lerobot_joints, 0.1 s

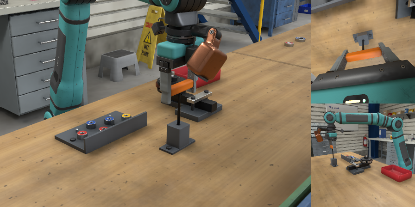R joints 14 15 75 0 90 -16, 792 -178 137, 0 0 -100, -5 100 0, 83. Camera 1378 -882 483, -63 68 -38, 73 69 1
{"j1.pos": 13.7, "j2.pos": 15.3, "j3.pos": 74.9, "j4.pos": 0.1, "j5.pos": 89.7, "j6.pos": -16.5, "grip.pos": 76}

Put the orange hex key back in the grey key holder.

{"j1.pos": 13.7, "j2.pos": 15.1, "j3.pos": 77.6, "j4.pos": 0.1, "j5.pos": 87.2, "j6.pos": -16.5, "grip.pos": 67}
